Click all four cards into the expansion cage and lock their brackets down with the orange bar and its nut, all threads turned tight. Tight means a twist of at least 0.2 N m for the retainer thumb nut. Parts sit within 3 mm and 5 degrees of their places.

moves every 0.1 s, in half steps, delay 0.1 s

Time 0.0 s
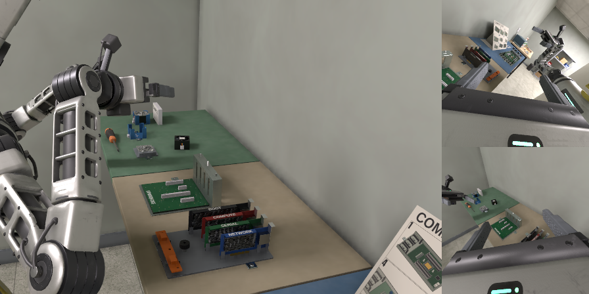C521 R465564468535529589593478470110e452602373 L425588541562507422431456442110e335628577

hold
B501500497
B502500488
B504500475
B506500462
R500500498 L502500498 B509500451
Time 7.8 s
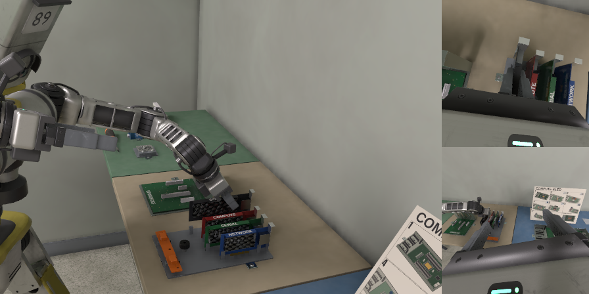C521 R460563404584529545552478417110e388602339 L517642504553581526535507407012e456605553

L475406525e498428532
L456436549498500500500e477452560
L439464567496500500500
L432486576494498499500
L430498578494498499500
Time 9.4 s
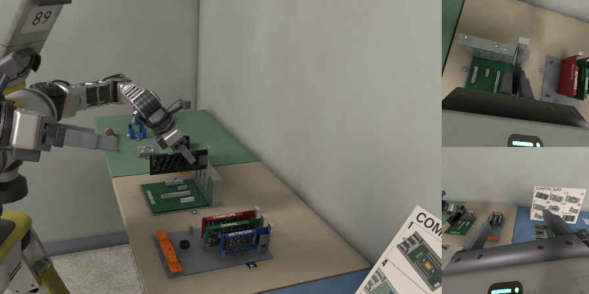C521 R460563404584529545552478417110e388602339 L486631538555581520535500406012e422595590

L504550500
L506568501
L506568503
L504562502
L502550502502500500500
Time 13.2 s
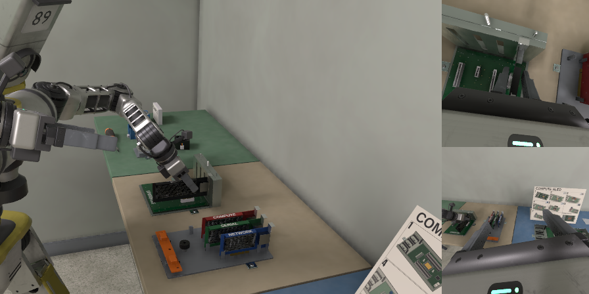C521 R460564404584529545552478417110e388602339 L487652539555581521536500407027e421601590

L505426493
L512410483
L527422461502500500500
L546450437504500500500
L558478420504500502500
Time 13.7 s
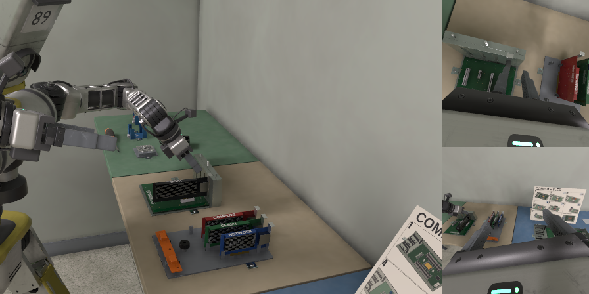C521 R460563404584529545552478417110e388602339 L493634531555581522535501406027e432598584

L563494415504500502500e591504418
L563500413504500500500
L563502413504500498500
L563504413
L563502413504502500500
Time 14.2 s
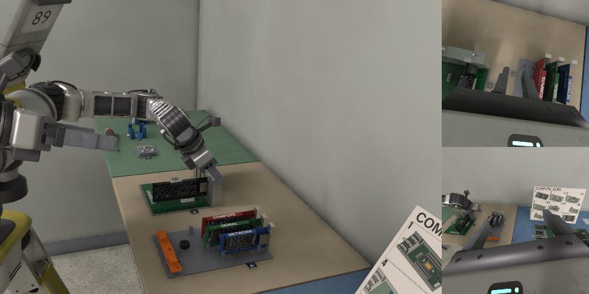C521 R460563404584529545552478417110e388602339 L512633506554581525536505407027e453600561

L556512422
L544528435
L531538459500500498500
L514540482
L505528495
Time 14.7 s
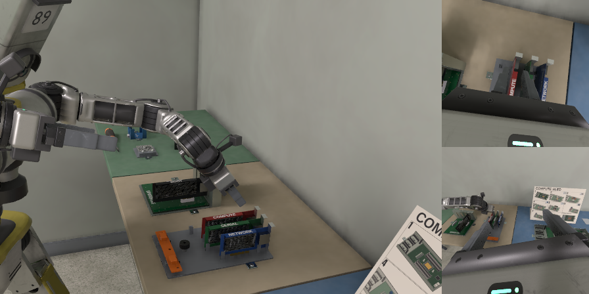C521 R460564404584529545552478417110e388602339 L520640494554580526535507407027e459602545

L500514500
hold
hold
L500504500
L500526502
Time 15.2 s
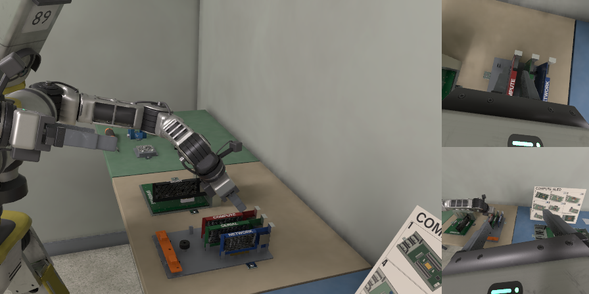C521 R460563404584529545552478417110e388603339 L520642494554580526535506407027e459603545

L500550504
L499558506
L500550504502500500500
L498534502
L498516500500500500500
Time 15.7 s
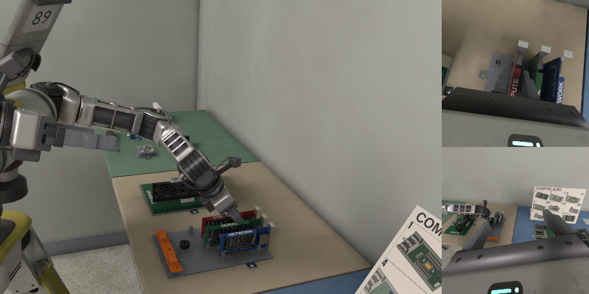C521 R460563404584529545552478417110e388603339 L520654495554580526535507407027e458608545

L500504500
hold
L500500500500500500473
hold
hold
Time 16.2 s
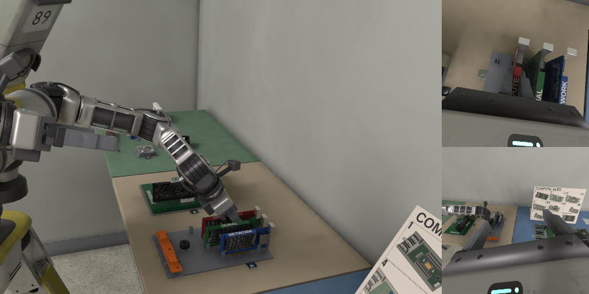C521 R460563404584529545552478417110e388603339 L520654495554580526535507407012e458609545

hold
L500496500
L500474498
L502448496
L503420494
L500404496
L491398507
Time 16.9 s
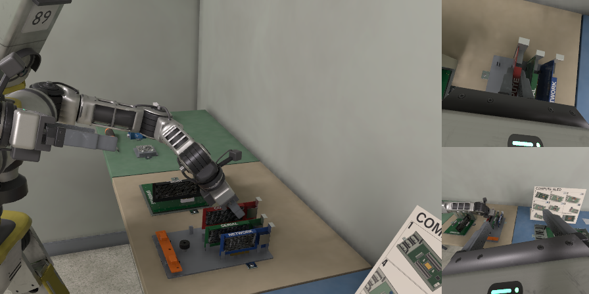C521 R460563404584529545552478417110e388603339 L520642494554580526535507407012e459602544

L481406522e501448524
L466430548498500500500e487448557
L451458569e472464579
L442484582496498500500e459488588
L441498586
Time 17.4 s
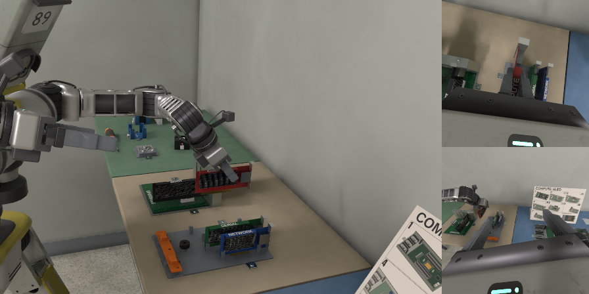C521 R460564404584529545552478417110e388602339 L512624505554580525535505406012e454592560

L441504586498500500500
L439504585498500500500
L439502585496500500500
L439504585
L439502585498498500500
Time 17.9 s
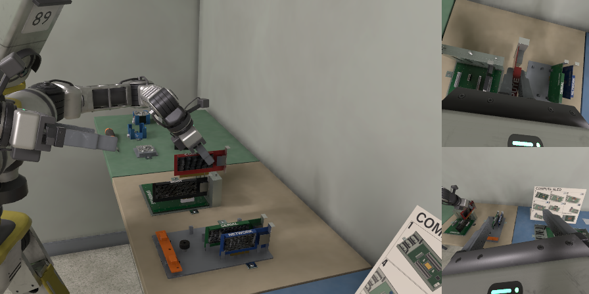C521 R460564404584529545552478417110e388603339 L496624527555580522535502406012e435593582

L442504582498498500500
L451510573498500500500
L460522560498500500500
L477528540498500500500
L489528521
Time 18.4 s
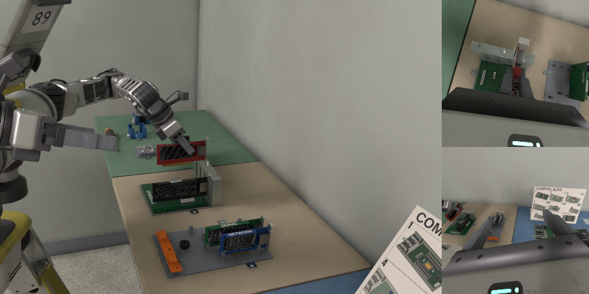C521 R460563404584529545552478417110e388603339 L483627546556580521536500407012e411591595

L497518506
hold
hold
hold
L504524500
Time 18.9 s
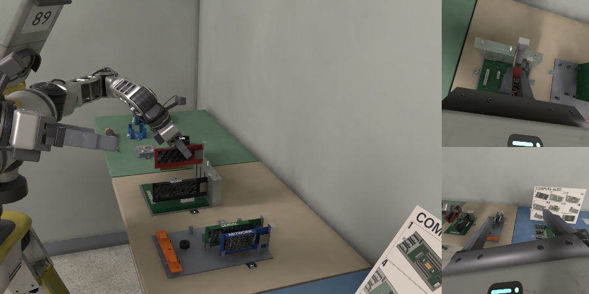C521 R460563404584529545552478417110e388602339 L482631548556580521536500407012e410591595

L506550503
L506566503
L504568502
L504562500
L504550502
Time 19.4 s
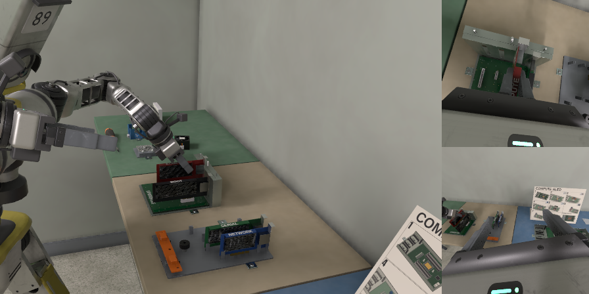C521 R460563404584529545552478417110e388602339 L484646548556580521536500407012e411595595

L502536500
L500526500
L498524500500500502500
L498526500498500504500
L496528500
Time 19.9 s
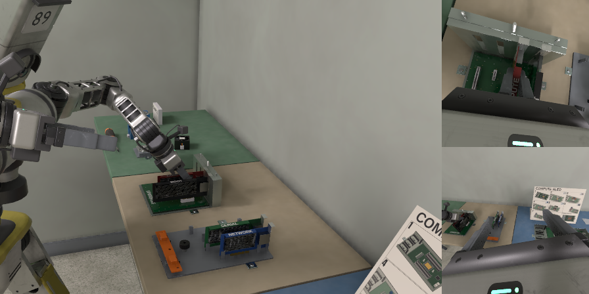C521 R459563403584529545552478417110e389602339 L484653548555581521536500407012e411597594

L496536500495500505500
L496544500495500507500
L496550500495500509500
L496550500
L496546500
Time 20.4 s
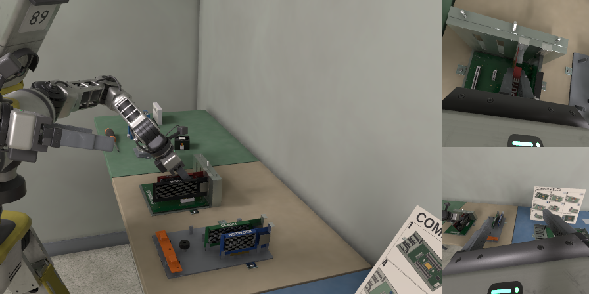C521 R459563403585529545552478417110e389603339 L484653548556580521536500407012e411597594

L498532500497500506500
L498516500498500504500
L500504500500500502500
L500496500
L500494500500500500500
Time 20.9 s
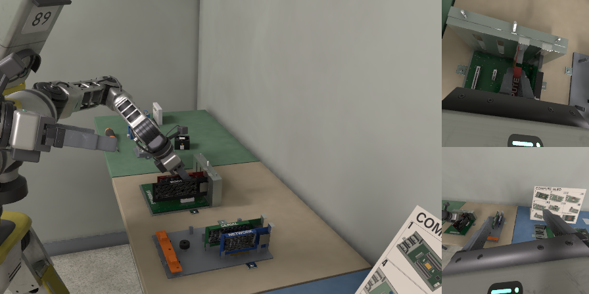C521 R460564404584529545552478417110e388603339 L484653548556580521536500407012e411597594

hold
hold
L500498500
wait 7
L500500500500500500515
hold
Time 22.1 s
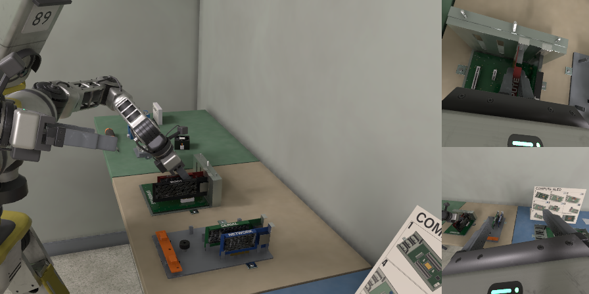C521 R460563404584529545552478417110e388602339 L484653548556580521536500407012e411597594

hold
hold
hold
L498484500
L500456500
L505428495
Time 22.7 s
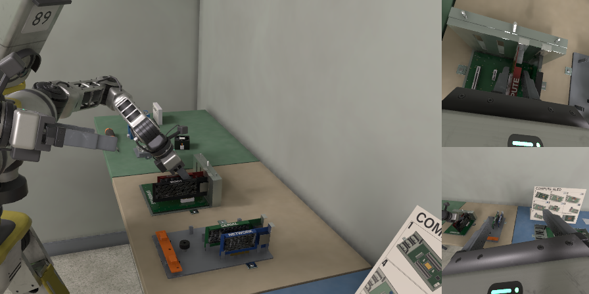C521 R460563404584529545552478417110e388602339 L484651548556580521536500407027e411596594

L510412485
L523422462
L538448436502500500500
L550476419504500502500
L555492412e607516432
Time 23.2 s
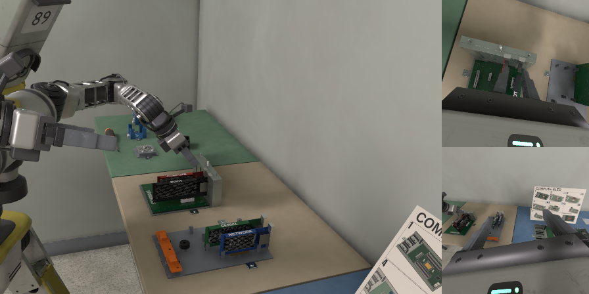C521 R460563404584529545552478417110e388602339 L490633539555580521535500407027e427597587

L555500410504500500500
L555500410
L555502410
L555502412502500500500
L553502412
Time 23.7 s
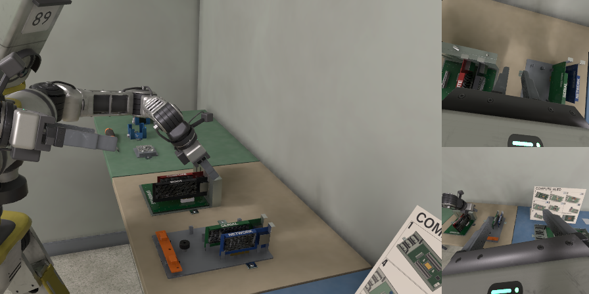C521 R460563404584529545552478417110e388602339 L505633515554581524536503407027e450600566

L553500410502502498500
L555502410502502498500
L555502412502502500500
L548512421502500500500
L538528436
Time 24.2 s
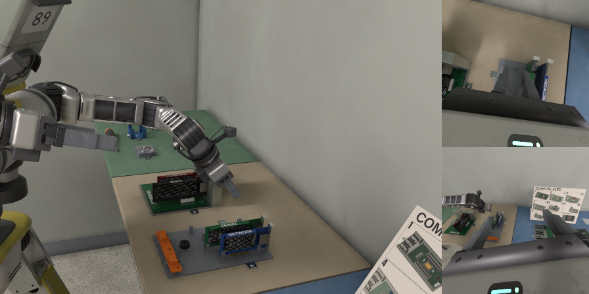C521 R460563404584529545552478417110e388602339 L520633492554580525535506407027e461599541

L525540459
L512540481
L504528497
L502512500
hold
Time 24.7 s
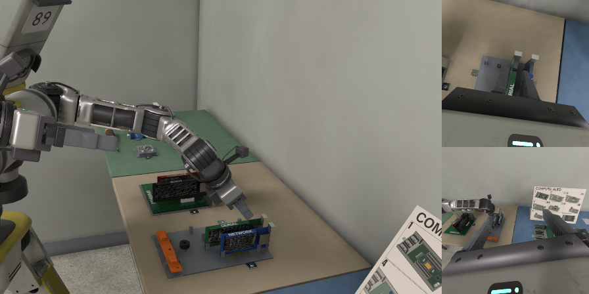C521 R460563404584529545552478417110e388602339 L524641484554580526535506407027e462602534

hold
L498526502
L498552504502500500500
L499562506
L500550504
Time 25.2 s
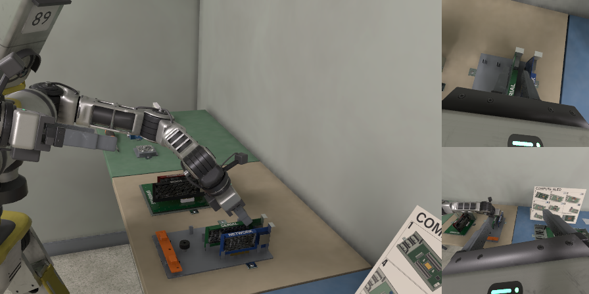C521 R460564404584529545552478417110e388602339 L524650485554580527535507407027e461606534

L498532502
L500516500
hold
hold
hold
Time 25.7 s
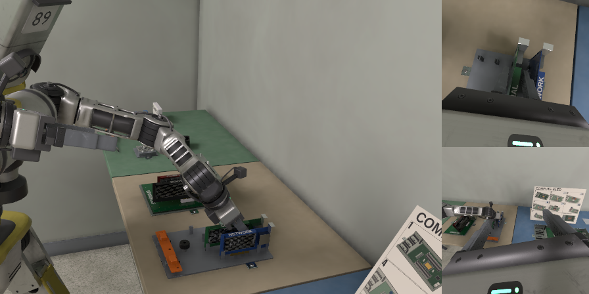C521 R460563404584529545552478417110e388602339 L524654485554580527535507407027e460608534

L498500500500500500473
hold
L500500502
hold
L502486500
L502458498
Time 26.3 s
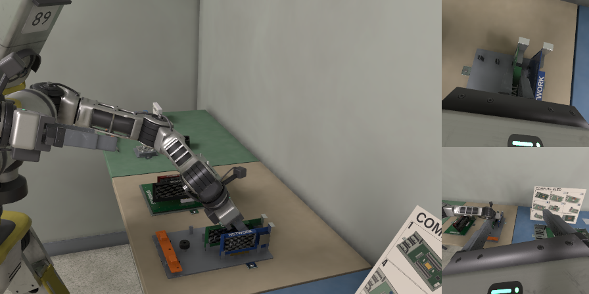C521 R460564404584529545552478417110e388602339 L524654485554580527535507407012e460608534

L502426496
L501402494
L494394503
L483398522e505440527
L470422551e495442560
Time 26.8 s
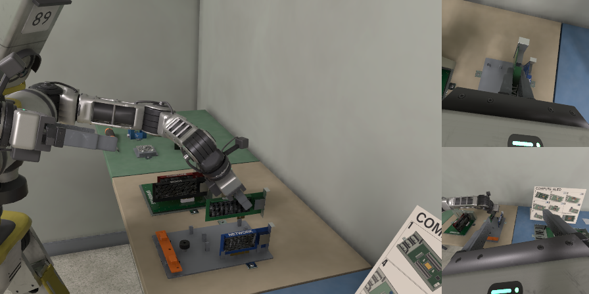C521 R460564403584529545552478417110e388602339 L522630486554580526535507407012e462596537

L455454575498500500500e481468586
L445482590496500500500e467496603
L442496596e457506606
L440502597498498500500e450508599
L440504595e442504596
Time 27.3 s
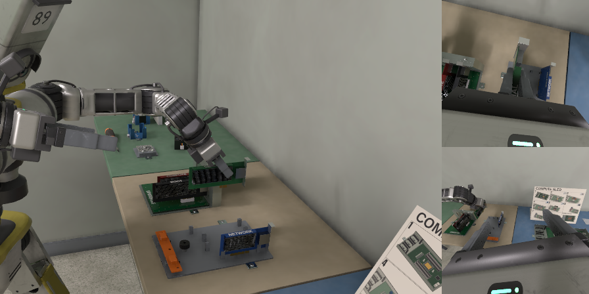C521 R460564404584529545552478417110e389603339 L508623509556579524535504407012e453593562

L440504595498500500500
L442502596
L442502596498500502500
L442502596
L440502595498498500500
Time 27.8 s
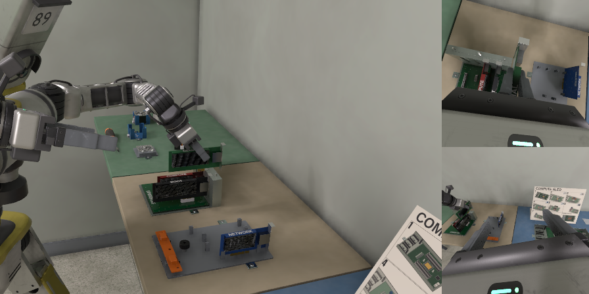C521 R460563404584529545552478417110e388602339 L493624534556580523535503406012e431593585

L440502595496498500500
L445506588
L454514579498500500500
L466522560
L482530536
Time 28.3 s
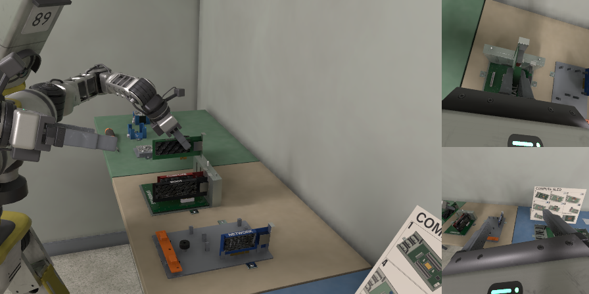C521 R460563404584529545552478417110e388602339 L479627555556580521536500407012e400588597

L494526515
L500514504
hold
hold
hold
L502524500
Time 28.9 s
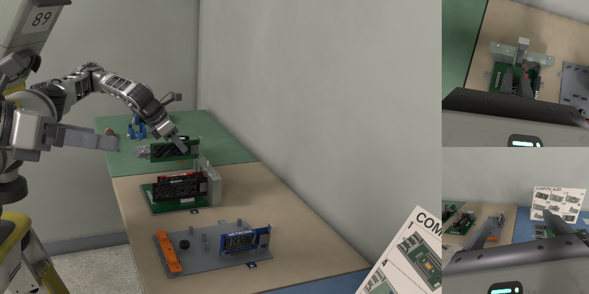C521 R460563404584529545552478417110e388602339 L479630557556580521536500407012e398588598

L504550500
L506566503
L506568503
L504562502
L504552500
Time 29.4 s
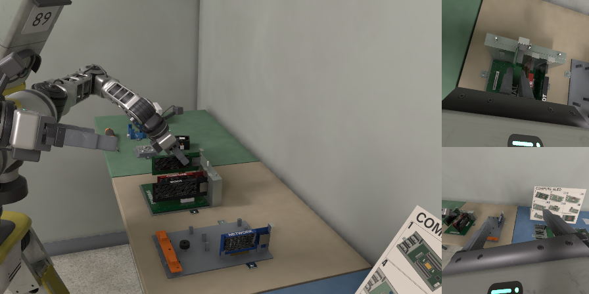C521 R460563404584529545552478417110e388602339 L480645558556580522536500407012e400590597

L502538500
L500528500
L498524500
L498524500498500502500
L498528500498500504500
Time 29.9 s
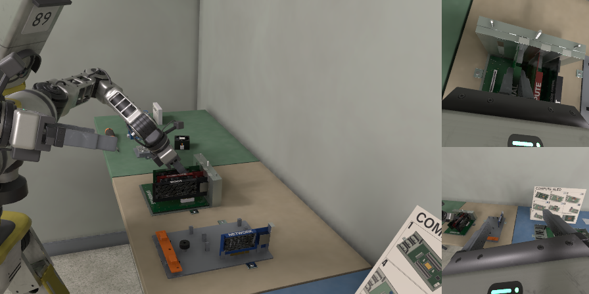C521 R460563404584529545552478417110e388602339 L480653558556580522536500407012e401592597

L496538500495500505500
L496544502495500507500
L496550502493500509500
L496550502
L496548502495500507500
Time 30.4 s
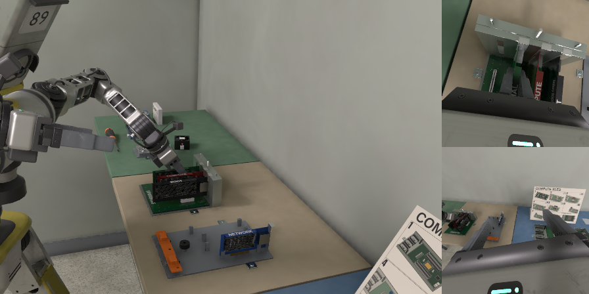C521 R459564403585529545552478417110e389603339 L480653558556580521535500406012e401592597

L498534502497500506500
L500518502500500504500
L500506500500500502500
L500496500500500500500
L500494500
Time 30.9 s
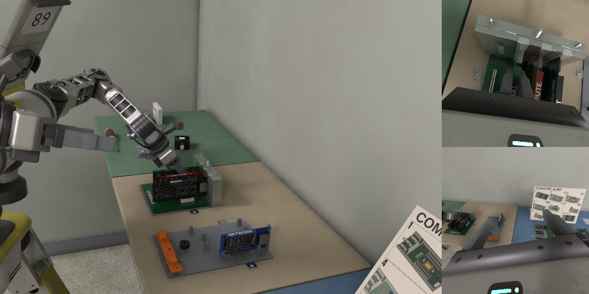C521 R460564404584529545552478417110e388602339 L480653558556580521535500406012e401592597

hold
hold
hold
L500498500
hold
hold
hold
L500500500
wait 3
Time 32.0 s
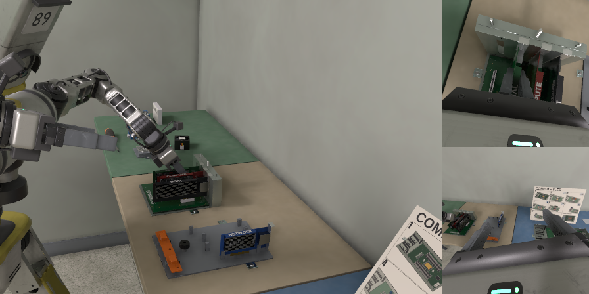C521 R460563404584529545552478417110e388602339 L480653558556580521535500406012e401592597

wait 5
L500500500500500500515
hold
hold
hold
L500486500
L500458500
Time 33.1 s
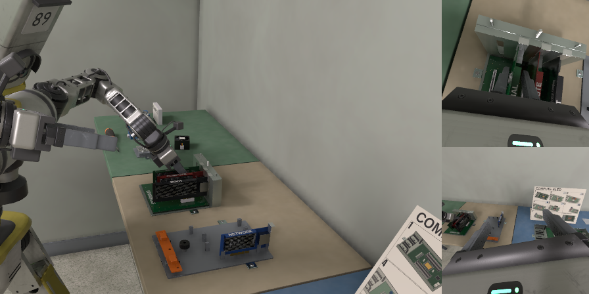C521 R460563404584529545552478417110e388602339 L480653558556580521535500406027e401592597

L503428494
L510410481
L523418458502500500500
L539446430
L551476412502500502500
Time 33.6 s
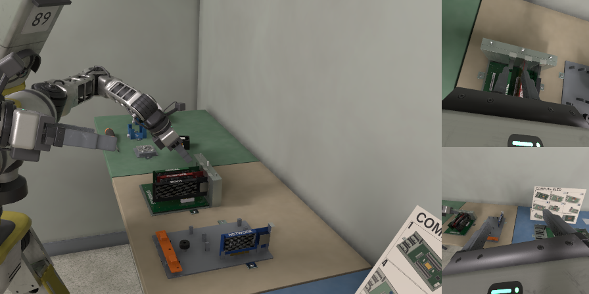C521 R460563404584529545552478417110e388602339 L484634552557580522535500406027e410593595

L556494402e628530441
L556500400502500500500
L554500402
L554502402502500500500
L554502402
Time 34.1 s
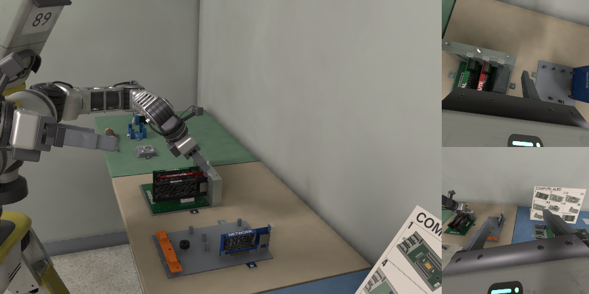C521 R460563404584529545552478417110e388602339 L498632526555580523535502407027e441600576

L555500400502500500500
L555500400
L555502400502502500500
L554502402
L554500402502502498500
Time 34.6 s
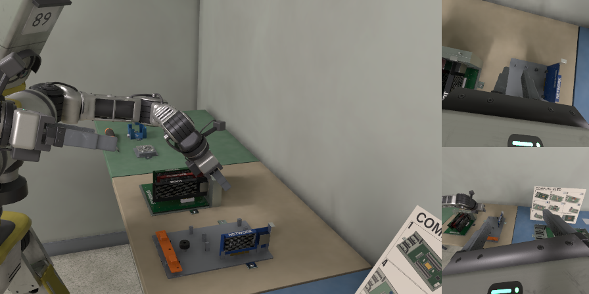C521 R460563404584529545552478417110e388602339 L513633500554580525535505407027e458601550

L555500400
L552508406
L544524423502500500500
L533536446
L520540470
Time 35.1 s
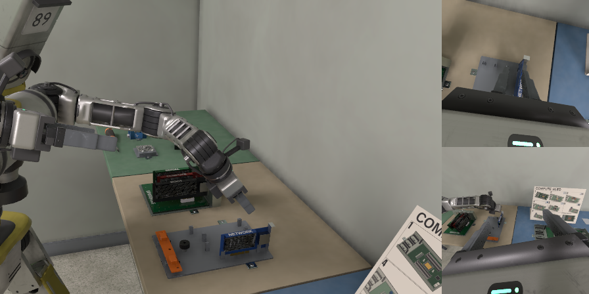C521 R460564404584529545552478417110e388602339 L526636477554580527536507407027e463600525

L507534489
L502518498498502500500
hold
hold
hold
